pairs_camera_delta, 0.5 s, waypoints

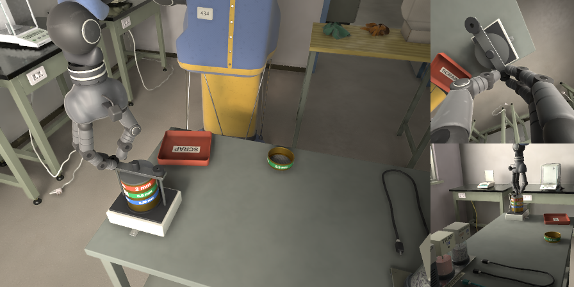R -216 24 621, 1 77 63, -77 41 -48, 9, tips 0 -15 176, 15 14 177, -15 18 177. Base. Camera 580, -1 -77 -63

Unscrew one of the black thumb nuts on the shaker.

position x=+0 y=+1 z=+0 rotation rx=+0.1 ry=-1.0 rz=-0.9 grip=-9 thumb thumb_x=+0 thumb_y=+24 thumb_z=-12 index index_x=+0 index_y=-19 index_z=-8 middle middle_x=+0 middle_y=-18 middle_z=-7 | base forward=+0 left=+0 turn_left=+0.0
